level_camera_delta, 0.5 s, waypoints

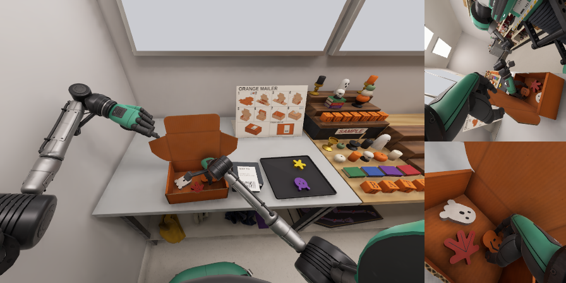R -17 558 365, 1 100 0, -32 0 95, 31, tips 15 15 124, 15 76 125, 6 45 63, -10 42 56, -22 42 51. L -212 328 384, 52 82 22, -78 36 51, 24, tips 15 -20 124, 15 -74 126, 6 -44 75, -10 -40 66, -21 -39 59. Base. Head -9 40. Camera 1381, 1 68 73, 100 -1 0

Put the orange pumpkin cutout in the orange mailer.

R506405502500500500507t500495500i500506500m500500502r500499501l500500500 L500500500500500500499t500500500i500501500m500500500r500500500l500500501 B500500500
